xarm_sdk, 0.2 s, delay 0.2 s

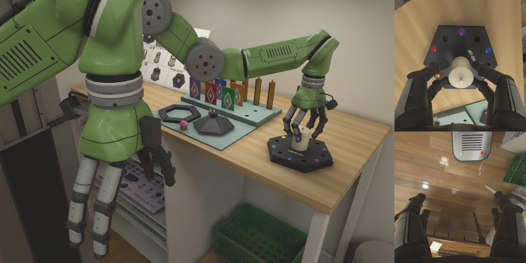R 362 -140 225, 0 0 -100, 0 100 0, 126, tips 18 -74 147, 18 74 147, -18 74 147, -18 -74 147. L 503 484 75, -1 0 -100, -64 -77 0, 42, tips 19 29 146, 18 -29 147, -18 -29 147, -18 29 147. Base. Camera 586 -384 501, -40 79 -46, 89 45 1
right.set_servo_cartesian([362.4, -139.7, 225.3, -179.9, -0.1, -180.0])
right.set_gripper_position(850)
right.move_thumb(18.4, -73.8, 146.7)
right.move_index(18.4, 73.6, 146.7)
right.move_middle(-18.4, 73.6, 146.7)
right.move_ring(-18.4, -73.6, 146.7)
left.set_servo_cartesian([502.5, 483.6, 75.2, 179.9, 0.4, -39.7])
left.set_gripper_position(283)
left.move_thumb(18.7, 29.1, 146.4)
left.move_index(18.4, -29.0, 146.6)
left.move_middle(-18.4, -29.1, 146.7)
left.move_ring(-18.4, 29.1, 146.7)
base.move(0.0, 0.0, 0.0)

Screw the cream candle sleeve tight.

right.set_servo_cartesian([362.5, -139.9, 225.2, -180.0, 0.0, -180.0])
left.set_servo_cartesian([501.4, 483.4, 74.1, 179.9, 0.4, -39.9])
left.set_gripper_position(119)
left.move_thumb(18.7, 15.9, 146.4)
left.move_index(18.4, -16.0, 146.6)
left.move_middle(-18.4, -16.0, 146.7)
left.move_ring(-18.4, 16.0, 146.7)
